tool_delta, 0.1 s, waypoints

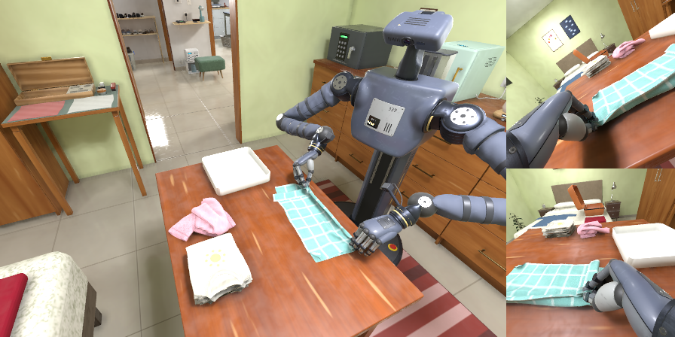R 205 634 746, 8 75 -65, -99 0 -11, 0, tips 15 39 124, 22 51 126, 2 47 126, -13 47 122, -28 48 109. L 320 652 476, -38 92 -4, 86 37 36, 0, tips 13 -42 124, 22 -53 126, 3 -48 124, -12 -47 122, -28 -49 109. Base. Camera 679, 0 60 80, 100 0 0

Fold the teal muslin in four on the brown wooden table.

R495485498502498498500t505536481i497477489m503490494r500500500l500500500 L500513496498500500500t507463480i497524489m501509495r500500500 B500500500
